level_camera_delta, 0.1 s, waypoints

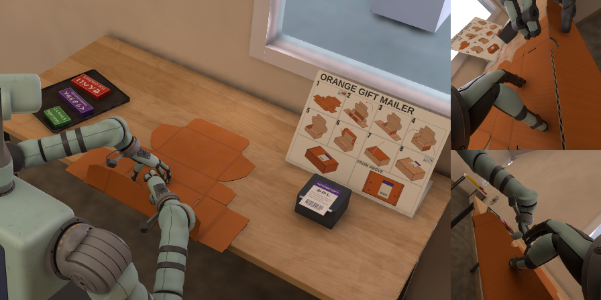R -130 1247 1271, -25 74 62, -28 -67 69, 45, tips 15 9 105, 18 68 105, 3 67 106. L -141 1311 1375, 3 100 1, -100 3 -3, 81, tips 13 11 103, 18 -89 104, 3 -91 105. Base. Camera 1323, 4 65 76, 100 -6 0

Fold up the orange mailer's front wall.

R510507516500500500491t493510499m501500499 L498509499499499501493t501498501i500500500m502504501 B500500500
